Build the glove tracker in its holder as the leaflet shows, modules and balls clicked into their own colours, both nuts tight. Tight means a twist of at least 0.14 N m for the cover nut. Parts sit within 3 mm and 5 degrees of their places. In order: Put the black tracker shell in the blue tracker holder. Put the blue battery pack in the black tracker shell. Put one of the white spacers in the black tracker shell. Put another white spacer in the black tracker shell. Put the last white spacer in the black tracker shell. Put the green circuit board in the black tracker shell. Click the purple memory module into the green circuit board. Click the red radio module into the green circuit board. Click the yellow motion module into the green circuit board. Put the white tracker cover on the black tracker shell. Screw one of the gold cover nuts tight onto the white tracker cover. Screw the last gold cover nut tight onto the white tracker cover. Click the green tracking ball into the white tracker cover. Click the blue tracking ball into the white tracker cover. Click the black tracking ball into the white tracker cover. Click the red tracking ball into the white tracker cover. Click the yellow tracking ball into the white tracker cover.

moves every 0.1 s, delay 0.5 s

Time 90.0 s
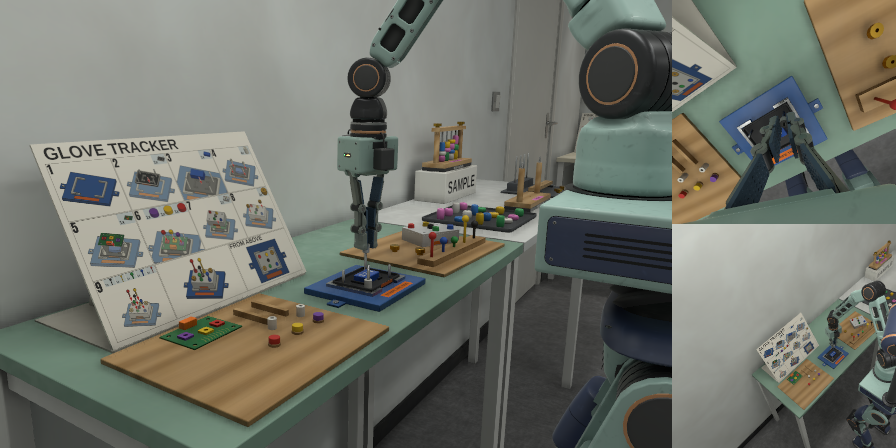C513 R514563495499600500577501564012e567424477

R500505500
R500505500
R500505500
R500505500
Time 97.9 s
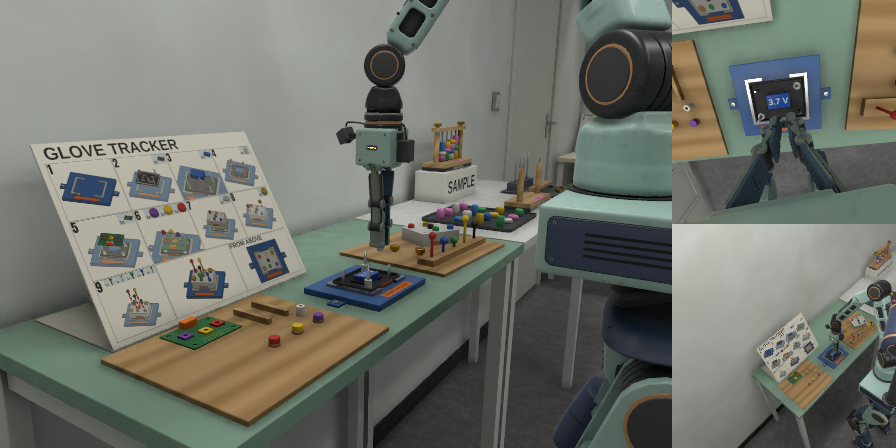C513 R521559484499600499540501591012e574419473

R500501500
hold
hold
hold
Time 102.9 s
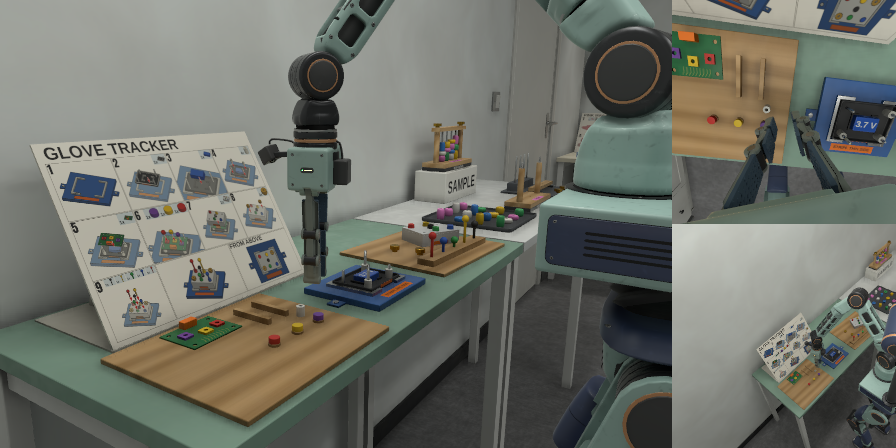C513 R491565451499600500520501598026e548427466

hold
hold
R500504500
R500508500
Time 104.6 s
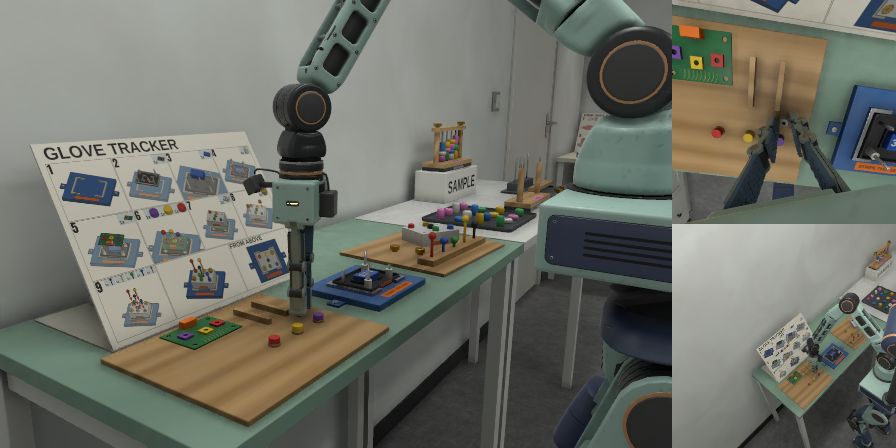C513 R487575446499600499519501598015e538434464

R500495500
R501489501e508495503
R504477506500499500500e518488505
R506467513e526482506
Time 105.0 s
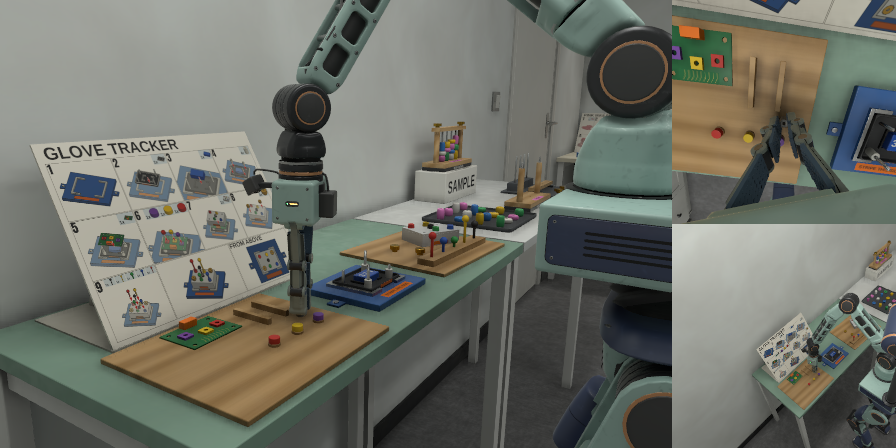C513 R487575446499600499519501598012e538434464

R513467525500498499500e532482510
R519475537500497499500e534486514
R524487546499496499500e533492519
R525496549500496499500e528497521
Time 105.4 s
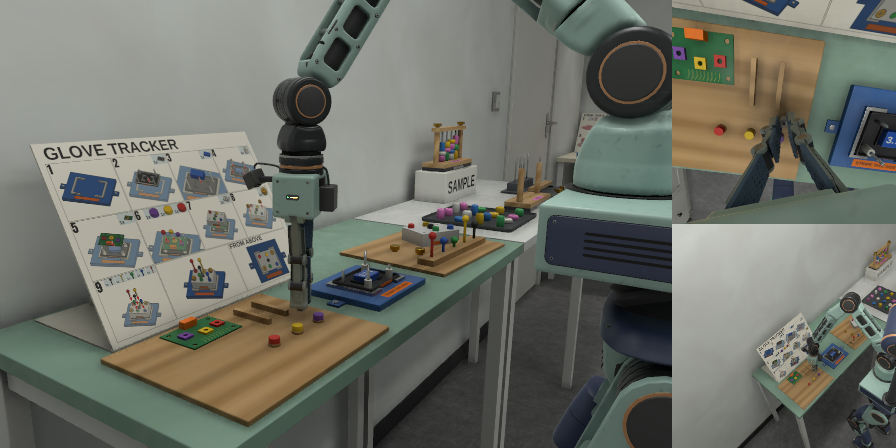C513 R487572446499600499518501598012e539433465

R523501545500496500500e523500518
R520503537500497500500e518501514
R513509524501498500500e507505511
R506515513e497508508
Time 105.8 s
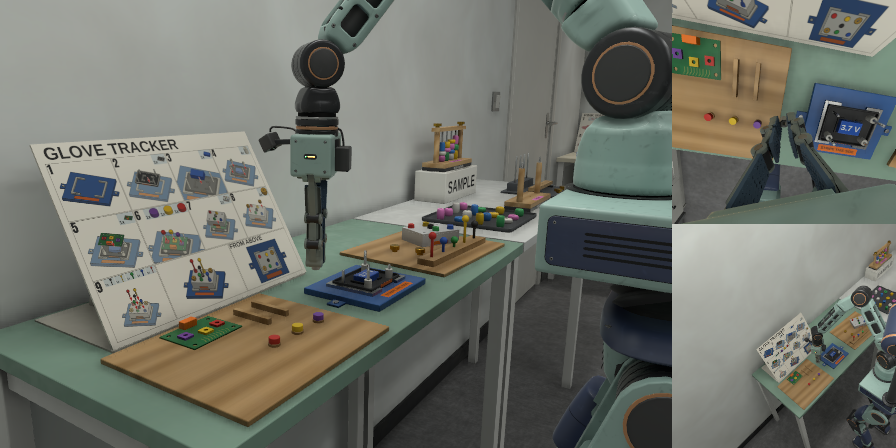C513 R493559459498600499515501599012e553425469

R502516505
R500512501
R500507500500500500500
hold
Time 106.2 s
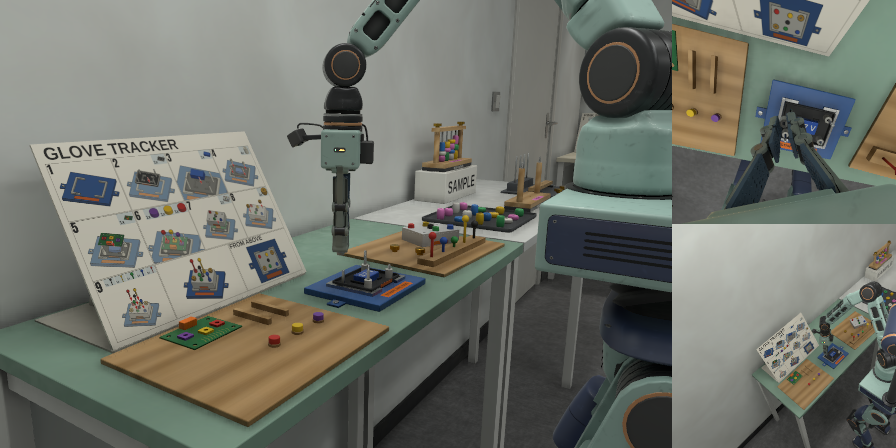C513 R503560477498600498510502600012e564425477

R500500500
hold
hold
R499501499
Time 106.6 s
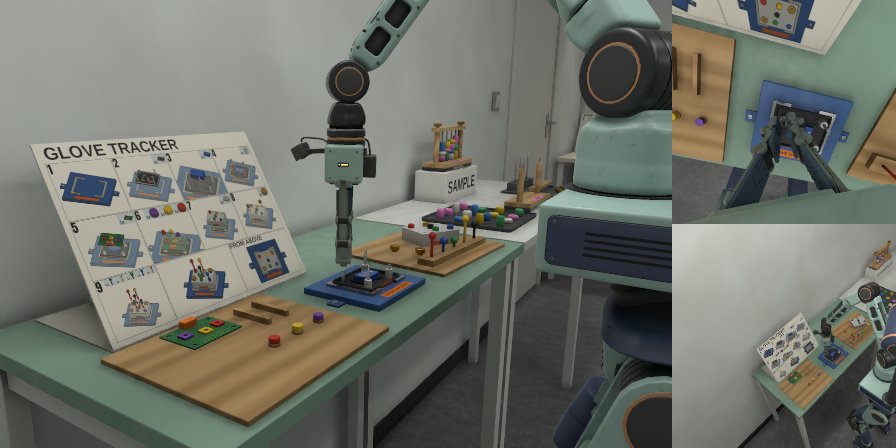C513 R504566479499600499509501600012e562428480

R499502499
R499503499
R500504499
R500505499
R500506500
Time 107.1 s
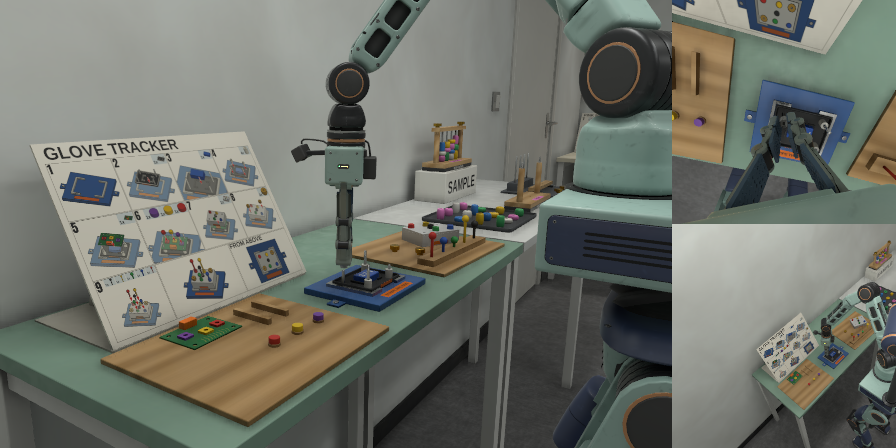C513 R504566479499600499509501600012e562428480

R500506500
R500505500
R500505500
R500505500
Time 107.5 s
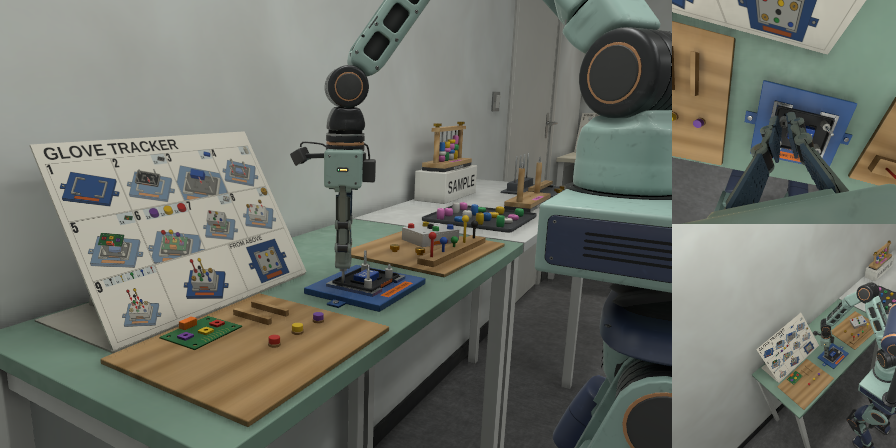C513 R503567479499600499509501600012e560429480

R500505500
R500505500
R500505500
R500505500
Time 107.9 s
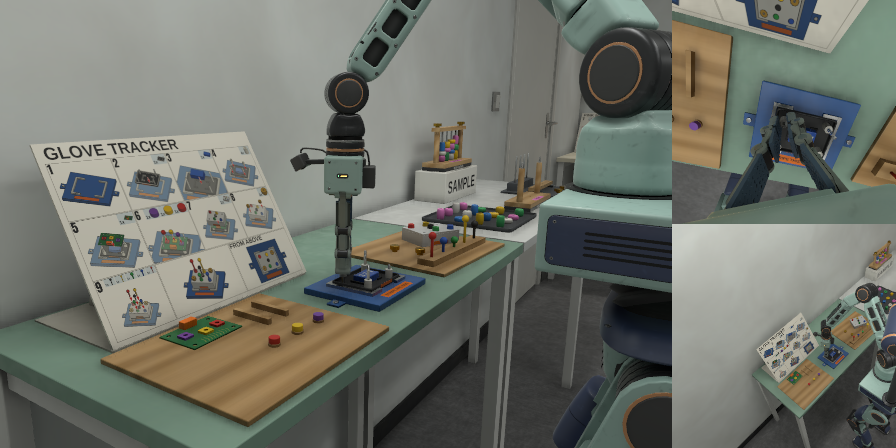C513 R503570479499600499509501600012e559430481

R500504500
hold
hold
R500500500
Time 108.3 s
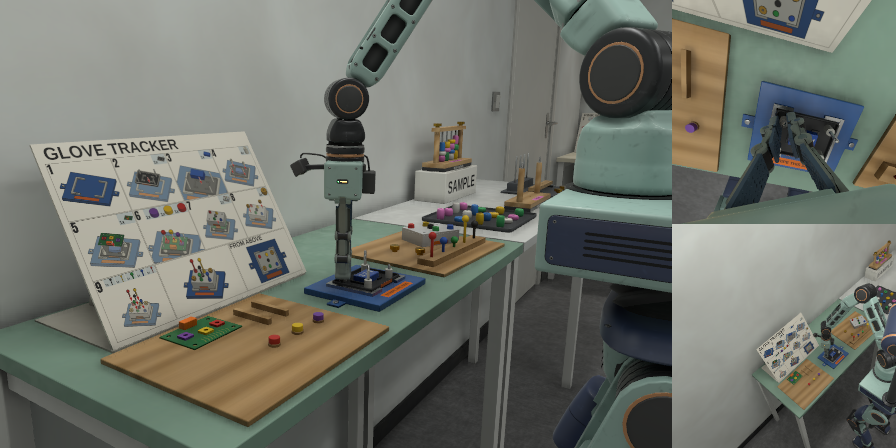C513 R503572479499600499509501600012e558431481

hold
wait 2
R500500500500500500515
R500500500500500500509
hold
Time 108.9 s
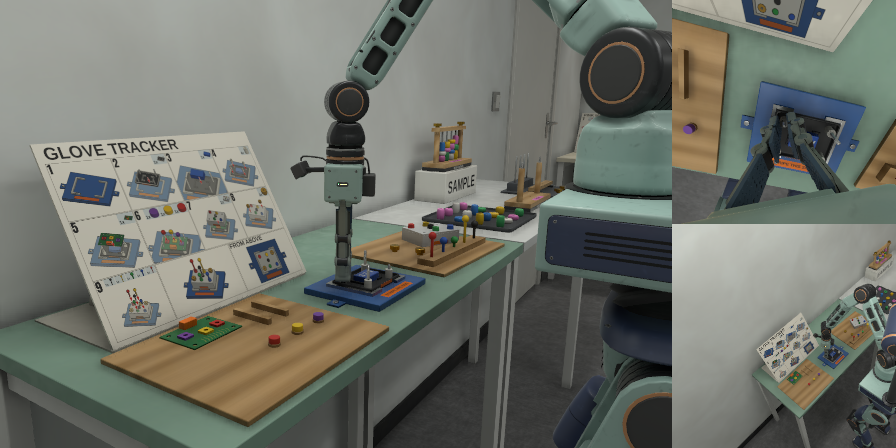C513 R503573479499600499509501600012e557432481

hold
R500498500
R500494500
R500486499
R499475499500499500500
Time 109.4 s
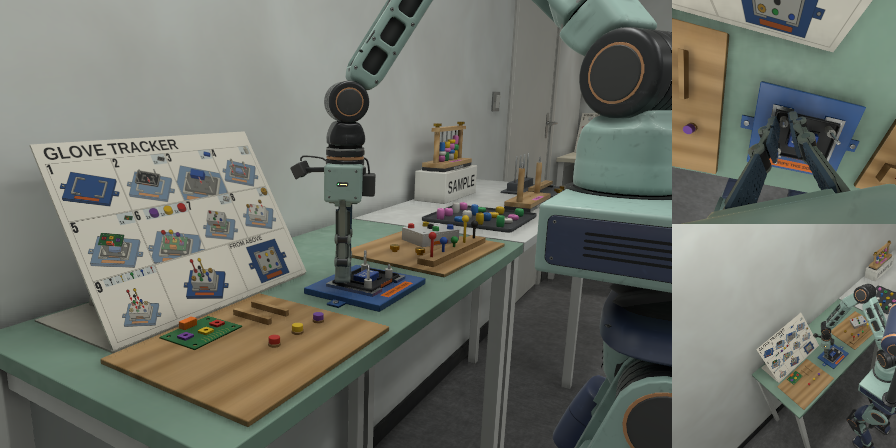C513 R503573479499600499509501600023e557432481

R495471497500497500504
R487480490500493499500
R476491481500487499500
R464498472500480500497
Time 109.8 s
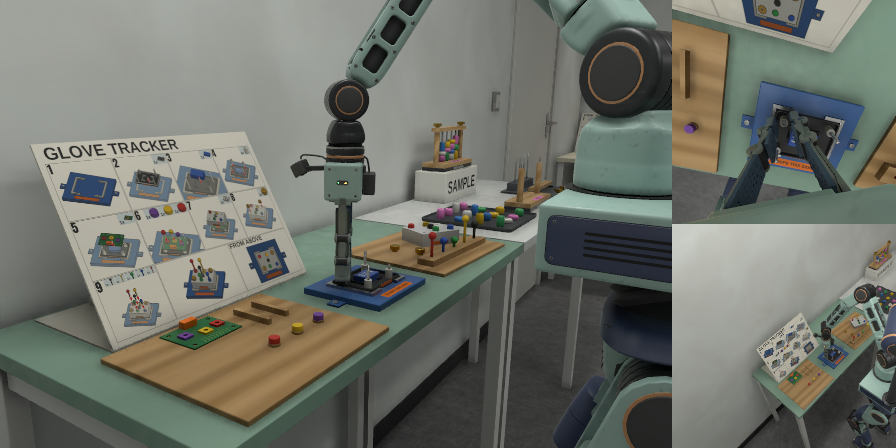C513 R503572479499600499509501600021e558431481

R457500466500476500500e471518501
R452500462500474500500
R451500462500473500500
R451500461500472501500
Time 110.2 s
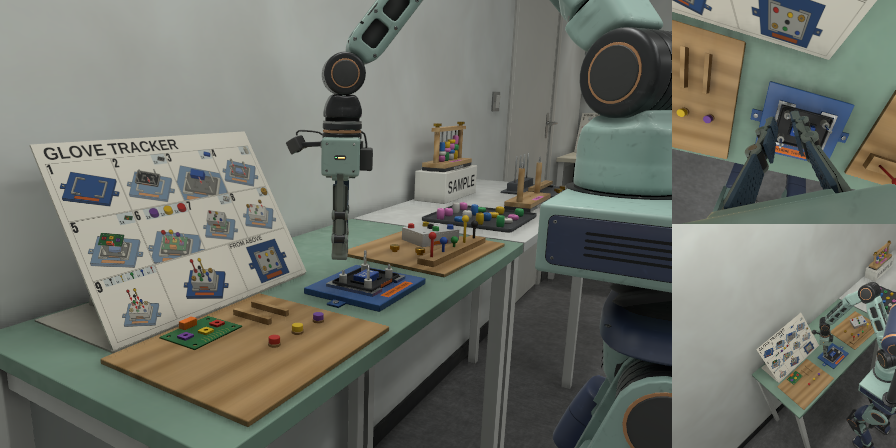C513 R501562477499600499504501600025e561427478

R451501461500472501500
R451503461500472501500
R453509462500474501500e463535486
R459519467500478501500
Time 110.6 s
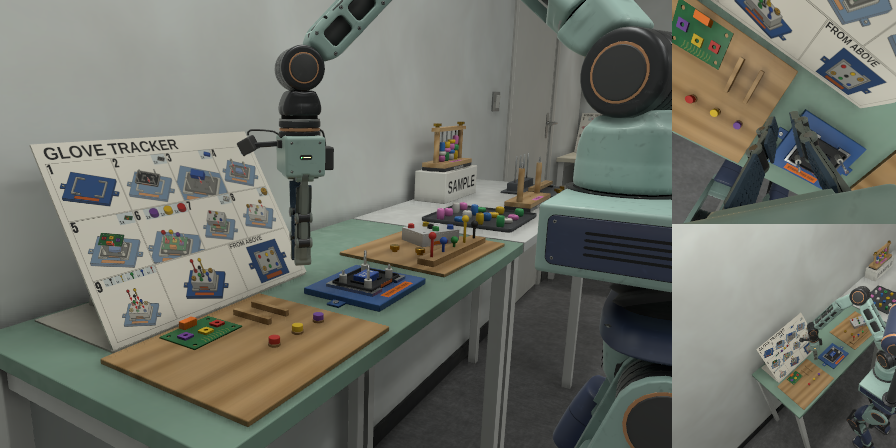C513 R483561463500600499470501595022e549434477

R468524475500483501500
R481520485500489501500
R491512494500495501500
R497505499
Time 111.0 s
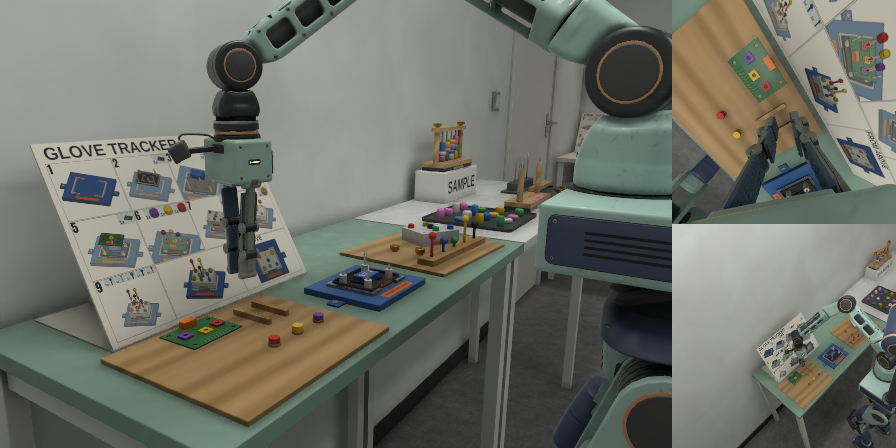C513 R462562445500600499434501575022e533445472

hold
hold
R500500501
hold
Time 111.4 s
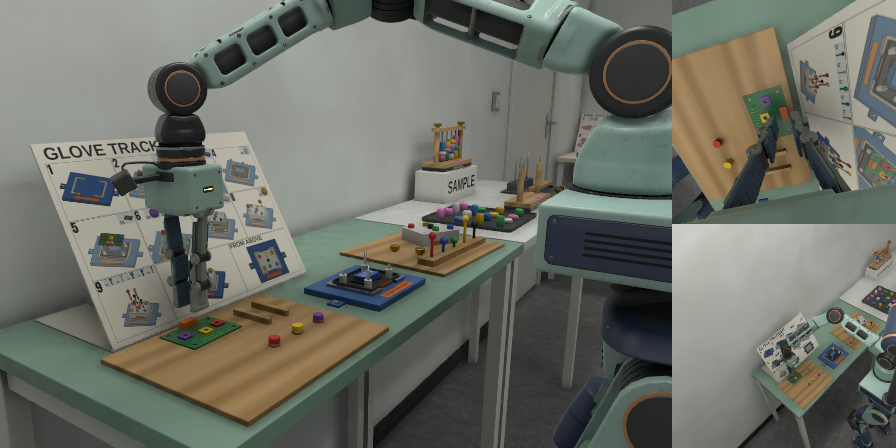C513 R449570434501600499416502554022e520460465

hold
R501502500499500501500
R501505500
R501508500
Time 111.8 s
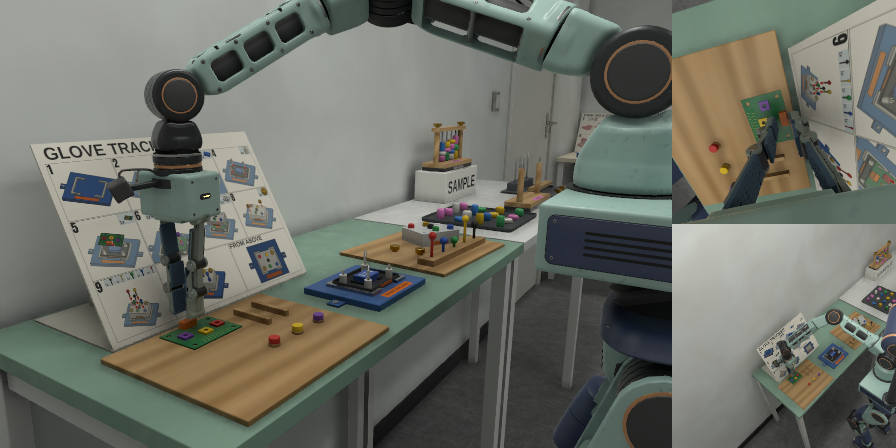C513 R448572433500600499415501553022e520461465

R500511499
R500509499
R500505500
R500502501
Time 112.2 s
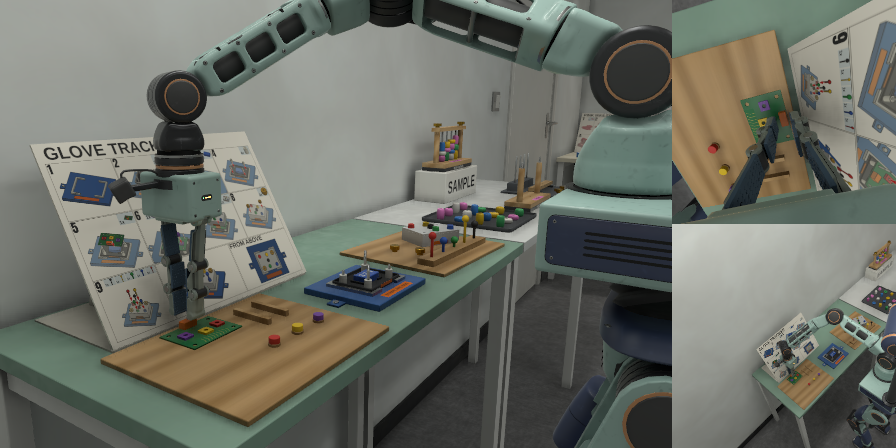C513 R448572433500600498416501553022e520461465

hold
R499500500500500500478
hold
R500501500
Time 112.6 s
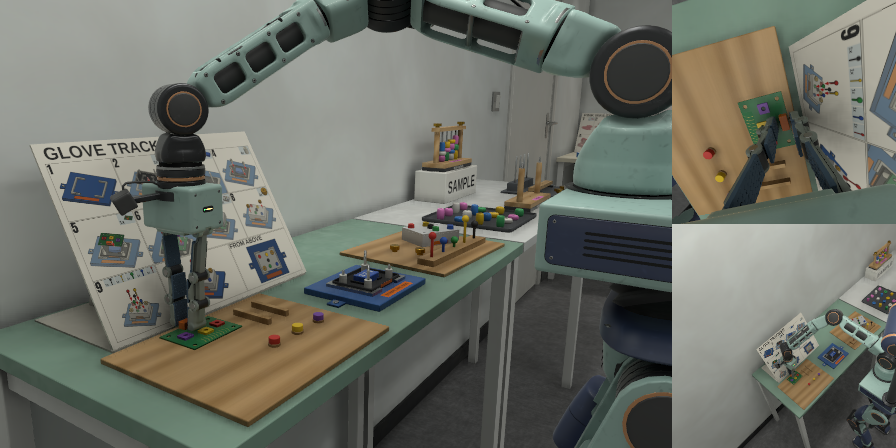C513 R448576433500600498416501553022e519462465

hold
hold
hold
hold
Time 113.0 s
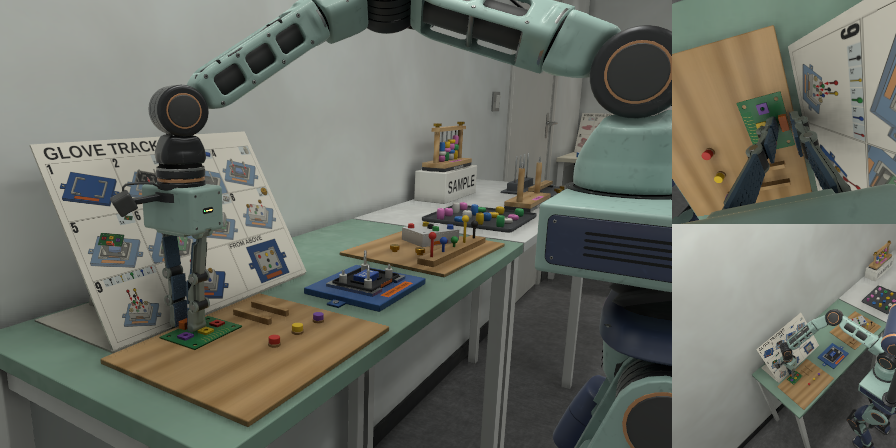C513 R448576433500600498416501554020e519463465

hold
R500495500
R501488500500501500500
R504475502500505500500
